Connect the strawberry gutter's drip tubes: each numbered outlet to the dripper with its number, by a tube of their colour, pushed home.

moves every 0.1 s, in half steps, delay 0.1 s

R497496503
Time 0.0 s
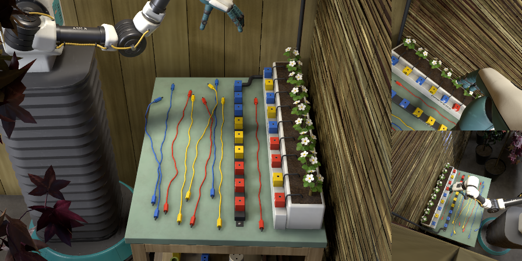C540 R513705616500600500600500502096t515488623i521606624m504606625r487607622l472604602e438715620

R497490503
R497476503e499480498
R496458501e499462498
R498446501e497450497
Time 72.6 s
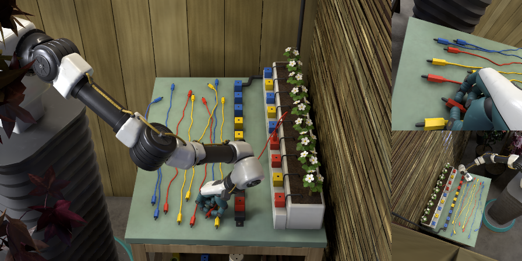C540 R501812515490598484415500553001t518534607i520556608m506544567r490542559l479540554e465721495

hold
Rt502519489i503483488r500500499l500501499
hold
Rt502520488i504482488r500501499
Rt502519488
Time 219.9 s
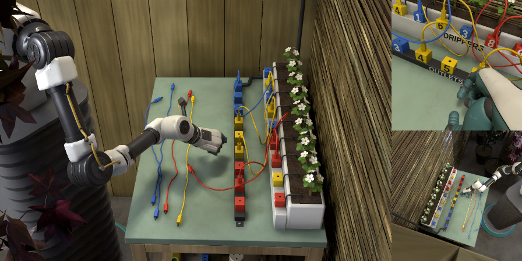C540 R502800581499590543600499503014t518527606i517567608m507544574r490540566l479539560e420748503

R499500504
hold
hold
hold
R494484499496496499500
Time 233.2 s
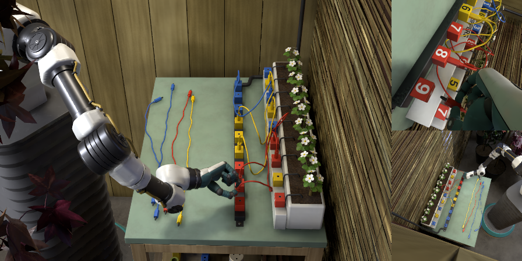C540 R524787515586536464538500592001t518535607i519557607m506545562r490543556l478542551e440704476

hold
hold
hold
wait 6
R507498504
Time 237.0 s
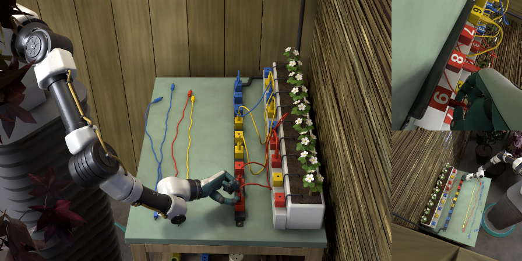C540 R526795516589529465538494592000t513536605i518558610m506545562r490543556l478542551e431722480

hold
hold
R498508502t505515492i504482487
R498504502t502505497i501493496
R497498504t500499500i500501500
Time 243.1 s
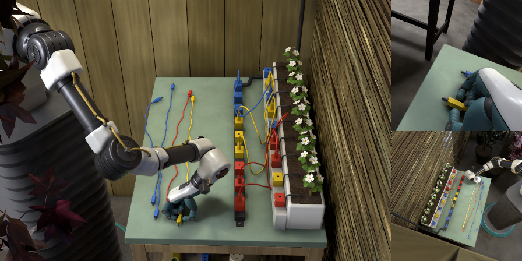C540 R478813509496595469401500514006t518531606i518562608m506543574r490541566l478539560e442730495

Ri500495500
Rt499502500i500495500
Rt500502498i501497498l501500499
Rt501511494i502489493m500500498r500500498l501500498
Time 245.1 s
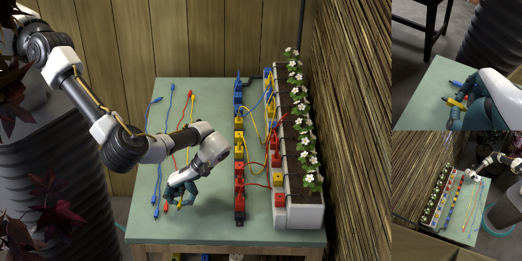C540 R478800513496595469401500514002t519534606i519557607m506545563r490543556l478542551e449717489

hold
hold
R498494502
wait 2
R500498502
hold
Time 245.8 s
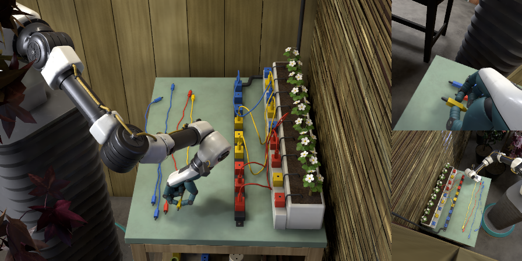C540 R478799513496595469401500514002t519534606i519557607m506545563r490543556l478542551e449716489

R500494502499502496500
R502488502492506490500
R505482503484512480500
R511474506474520468500
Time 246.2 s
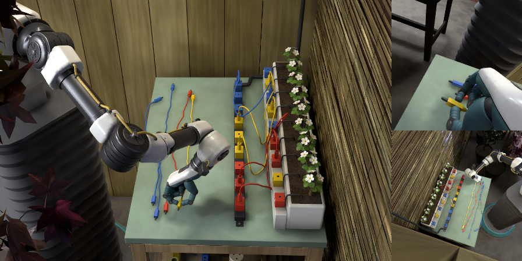C540 R479799513499594466402505517002t519534606i519557607m506545563r490543556l478542551e450713487

R517470508469526461500
R520468510468530457500
R522470511471530453500
R525472509473530452500
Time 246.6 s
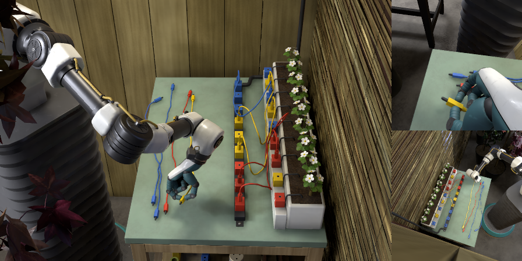C540 R483793513515583446411535530002t519534606i519557607m506545563r490543556l478542551e454702486

R529472510476530450500
R529474510477530450500
R531474510478530449500
R531474510480528447500t500511494i502490495
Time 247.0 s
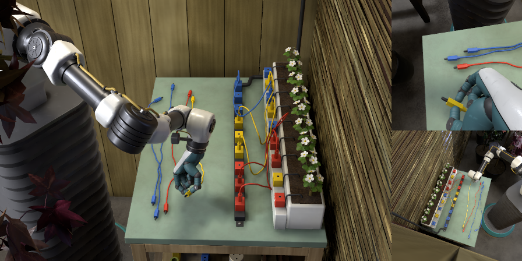C540 R490787514527565429436568537002t519534606i519557607m506545563r490543556l478542551e454702486

R531474510483526445500t501513493i503488493
R533472511485524444500t501515491i503486491
R533474511489524443500t502517489i504484489
R534474511492522441500t502519488i504482488
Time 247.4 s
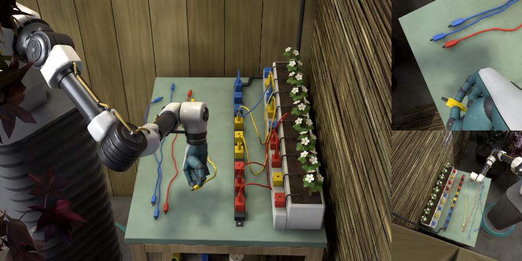C540 R497782515534545417473589537001t519535606i519557608m506545563r490543556l478542551e445718487

R536474512494520442500t502521487i505480486
R538474512496516440500
R540474512498512438500t502523486i505478485
R540476512501510437500
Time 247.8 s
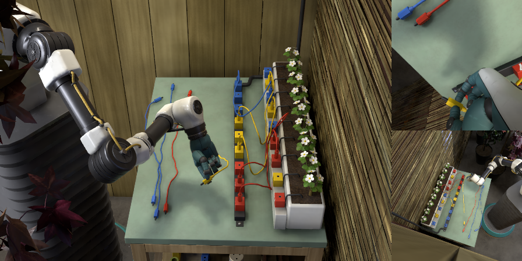C540 R504777517536528411516592536001t519535606i518557608m506545563r490543556l478542551e436732492

R542476513505506438500
R544476513509502438500
R548474514512496439500
R550476514516492440500
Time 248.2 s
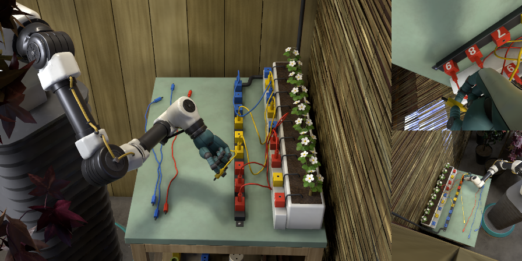C540 R513772519541516410554575538000t519535606i518557609m506545563r490543556l478542551e431738495

R552478515520486443500
R556478516521482445500
R562478517525476448500
R566482518528468455500
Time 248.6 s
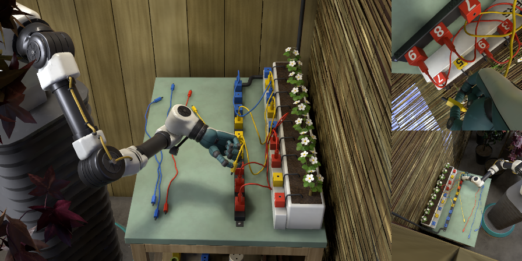C540 R525767522554510416574543553000t519535606i518557609m506545563r490543556l478542551e431735492

R570488516530462463500t502522485i505478483
R576496518533456470500t502523484i506477482
R576506516532454482500
R569518514527458495500
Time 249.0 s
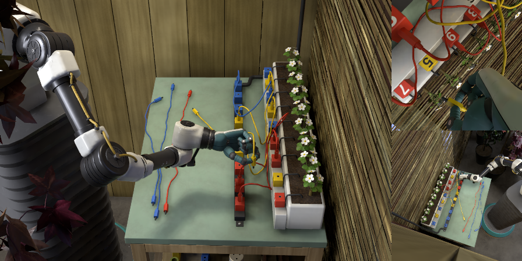C540 R540766526576510436563511577000t519535606i518557609m506545563r490543556l478542551e438725487

R561526512522462504500
R549528508517468508500
R536528505514474511500
R520518502508484510500
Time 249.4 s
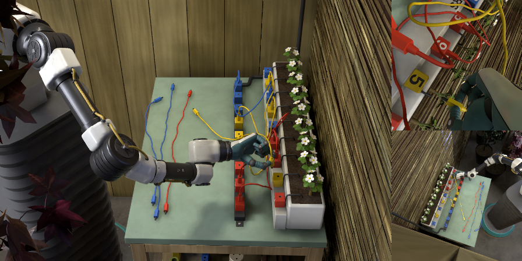C540 R552772529589519458543501590000t519535606i518557609m506545563r490543556l478542551e444721488

hold
Rt502523485i505477483
Rt501519489i504481487m500501499
Rt500514492i503484490m500501498r499501499l500501499
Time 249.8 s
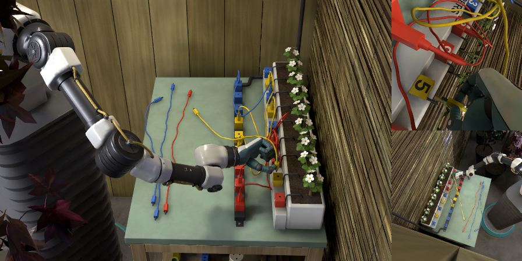C540 R554774529590523463538500592000t519535606i518557609m506545563r490543556l478542551e445720488

Rt500512494i502487493m500501499
Ri502487492
Rm500500501l501500500
R497494504
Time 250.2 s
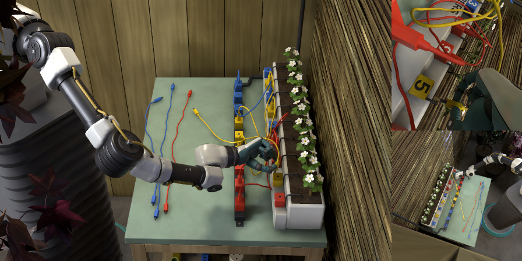C540 R554774529590523463538500592002t517534607i521556609m506546561r489544555l478543550e445720488

Rm500499501r500499501
hold
hold
hold
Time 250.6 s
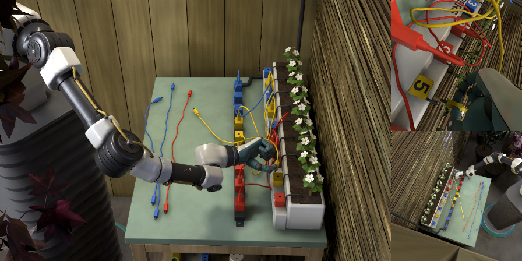C540 R554774529590523463538500592001t517534607i520556609m506545563r490543556l478542550e445720488

hold
R501498504505502495500
R505502505509502487500
R505510503511502484500
R505516503511500486500
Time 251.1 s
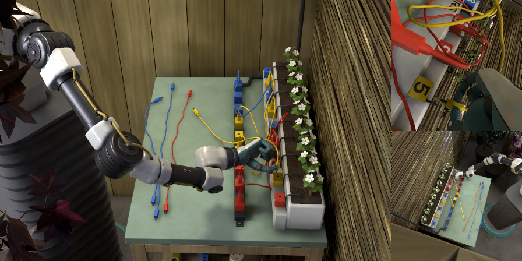C540 R555775529591519463539492592001t517534607i520556609m506545563r490543556l478542550e444724491

R501520504508500491500
R499520506
R497516504
R498512502
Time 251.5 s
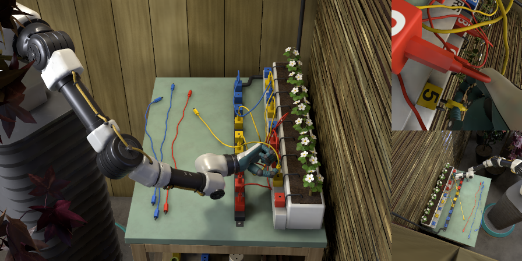C540 R555780530592516463539488591001t517534607i520556609m506545563r490543556l478542550e444729495

R500506502
R498506502
Rt502515491i501485490l500499501
Rt503518489i502483488
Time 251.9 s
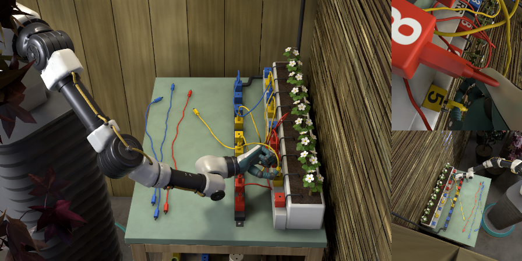C540 R555781530592516464538488591002t516534607i520556609m506545563r490543556l478542550e444730496

Rt503520488i502481487
Rt504522486i504479485
Rt505524484i505477482
Rt504525483i505477481
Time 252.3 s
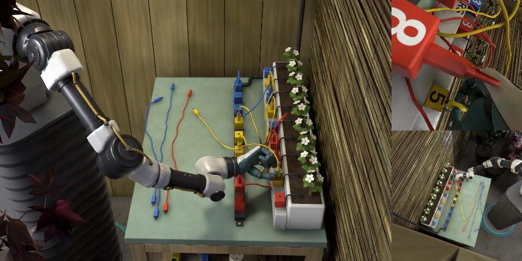C540 R555781530592516464539488591001t516535607i518556609m506545563r490543556l478542551e443730495

hold
hold
hold
hold
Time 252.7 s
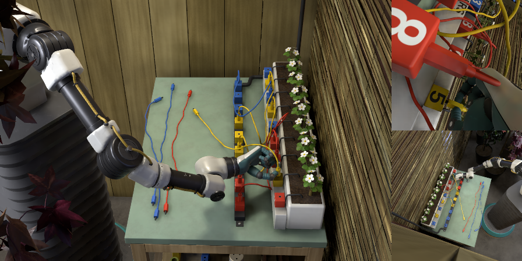C540 R555781530592516464539488591001t516535607i519556609m506545563r490543556l478542551e443730495

hold
hold
hold
R499498504
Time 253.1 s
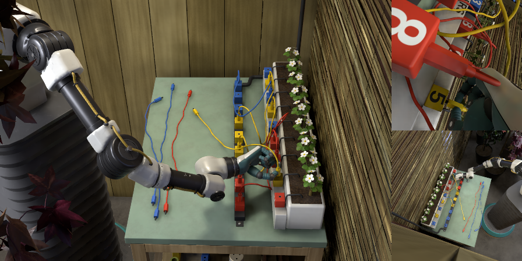C540 R555781530592516464539488591001t516535607i519556609m506545563r490543556l478542551e443730495

R499502504502500502500
R499508504501500504500
R500514502499500504500
R498518502499500506500
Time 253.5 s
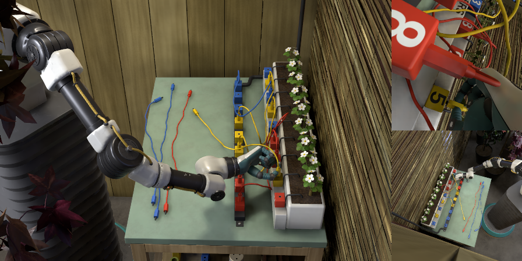C540 R555782530592518464538488592001t515535607i518556610m506545563r490543556l478542551e444730496

R498522500499500506500
R498522500
R496520497497500504500
hold
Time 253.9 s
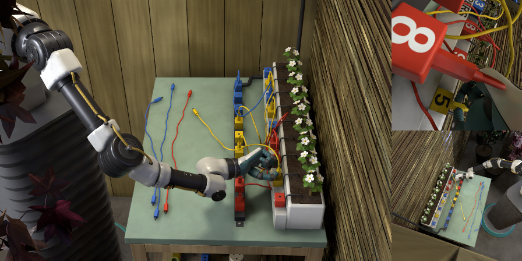C540 R556784530591519464538489592000t512536606i518557610m506545563r490543556l478542551e444730497

R496512499t509523485i506476480
hold
hold
R498508502t505513493i503486491
R498502502t500501500i500499500
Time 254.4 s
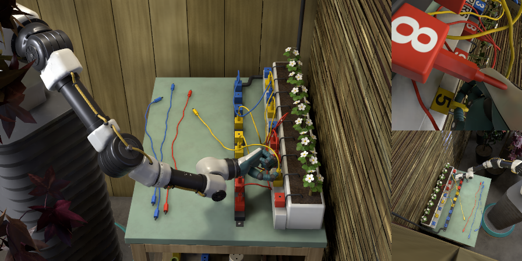C540 R556784530591520464538489592000t512535606i518556610m506545563r490543556l478542551e444730497

R495498503t500498500i500502500
R493492505t500495501i500504500
R479482512t501490500i499512499m500499503r500499502l500500501
R461472519502500500500t503492501i499510498m500499507r500500504l501497503
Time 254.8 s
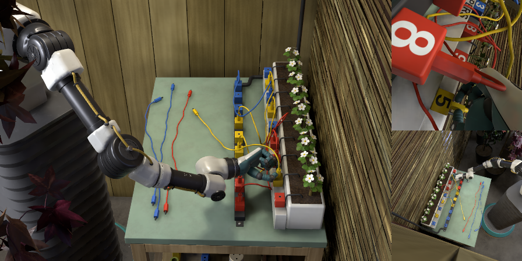C540 R554783531591520464539490592009t512530607i518562610m506545563r490543557l478541551e443730495

R447460528507502506500t504497499i499505498m500498507r500499503l500499504
R442448533512504513500t504501499m500500506r501497504l501499503
R445444542516506520500i500499500m500500505r500498504l500501504
R447448550523508525500i500499500r500499504
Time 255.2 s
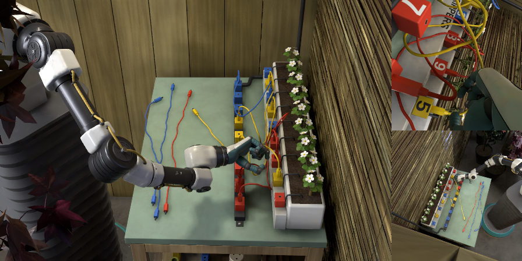C540 R544775537588530464541487590014t517527606i517567608m506543572r490540562l478540556e440723486

R449450561527508530500
R442460576532510535500r500500502l501500501
R434470591535512540500r500500502
R428484604540514543500m500500501
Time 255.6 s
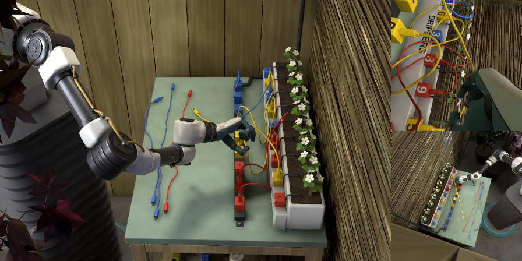C540 R532769551576557468551479583013t517527606i517567608m506543574r490540565l478540558e441718484

R431494608540512543500l500499501
R433504609538512543500
R437510610538510543500
R439516610538510543500
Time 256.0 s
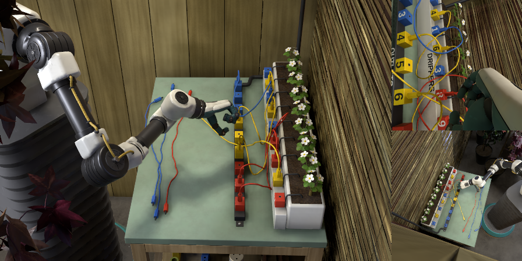C540 R517770572552583482565475572013t517527606i517567608m506543574r490540566l478539559e431741498

R441520610538510543500
R443526607538510543500
R443532607538510543500
R448536604536512542500
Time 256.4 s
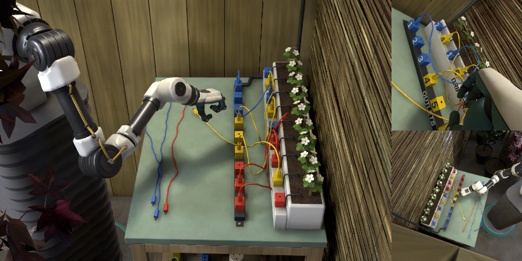C540 R505776595525597504576478561013t517527606i517567608m506543574r490540566l478539559e422755521

R450540604538512543500
R454548605538512543500
R459556602539510541500
R471566594539510541500
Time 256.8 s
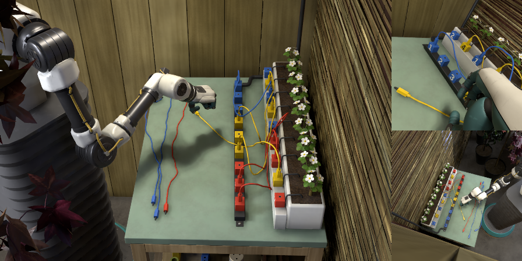C540 R495786617498596528586488550013t517527606i517567608m506543574r490540566l478539559e416760539

R485576583539510541500
R500570561532510535500
R507556536523508525500
R507532514512506513500
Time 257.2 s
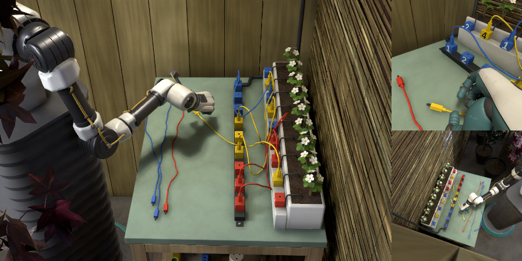C540 R493799631478584549590499543013t517527606i517567608m506543574r490540566l478539559e418759546

R504512503505502505500
hold
hold
hold
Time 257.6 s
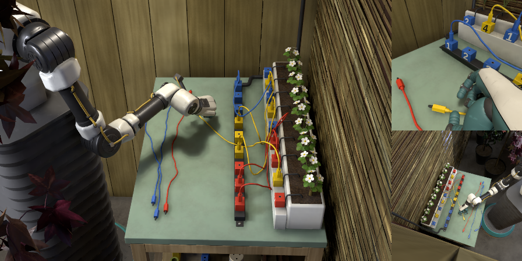C540 R493801631476583551591500542013t517527606i517567608m506543574r490540566l478539559e419759546

hold
hold
R498498498
R498500498
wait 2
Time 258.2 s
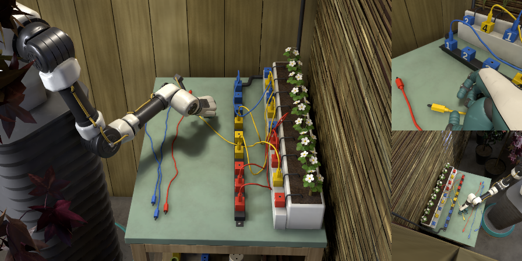C540 R493801631476583551591500542013t517527606i517567608m506543574r490540566l478539559e419759546

hold
R496504511500496500500
R491514523500494500500
R485530536500488498500
R481538541500486498500
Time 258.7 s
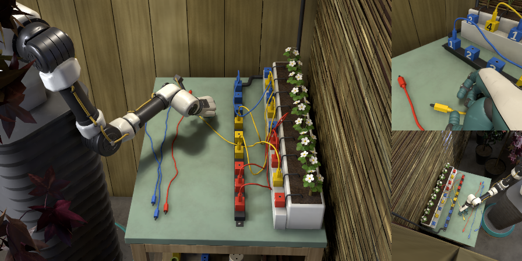C540 R492805634474583550589500546013t517527606i517567608m506543574r490540566l478539559e419759549

R485538532500490500500
R492532519500494500500
R494524507
R497514504
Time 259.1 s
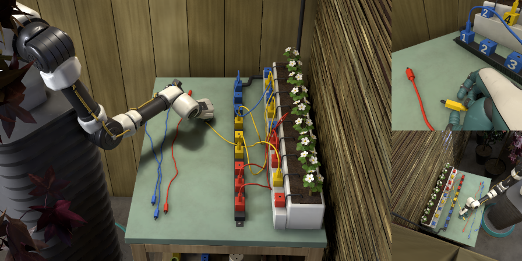C540 R490812639472583548586500551013t517527606i517567608m506543574r490540566l478539559e420758554

R498504500
Rl501500501
Rt500500501
hold
hold
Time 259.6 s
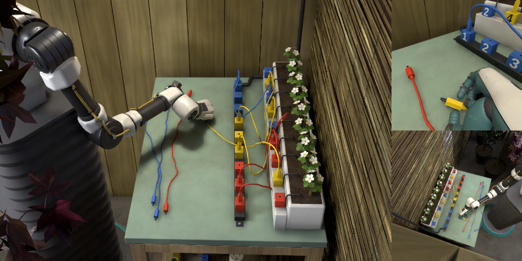C540 R490812639472583549586499551013t517527606i517566608m506543574r490540566l479539560e420758555

Rt500505500i501495500
hold
Ri501495500
Ri501495500
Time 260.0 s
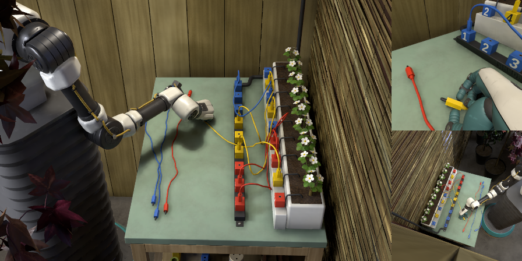C540 R490812639472583548586499551007t518531606i518562608m506543574r490540566l479539560e420758555

Rt500501500i500495500
Rt500502500i500495500
Rt500503498i500495497m500500499
Rt501513493i503487492m500500497r500501498l500500498
